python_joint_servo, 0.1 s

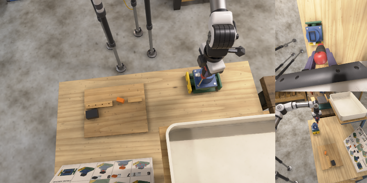R joints -44 110 97 74 70 89 -106, 843 74 238, 1 1 -100, 98 -21 1, 31. Torso joints 671. Base. Camera 1072 -254 995, -34 6 -94, 43 90 -9
arm.servo_j([-0.774, 1.922, 1.687, 1.284, 1.213, 1.557, -1.851])
arm.gripper.move(0.031)
torso.move(0.671)
base.move(0.000, 0.000, 0.000)

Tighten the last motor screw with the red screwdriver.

arm.servo_j([-0.774, 1.956, 1.733, 1.289, 1.165, 1.522, -2.360])
arm.gripper.move(0.022)
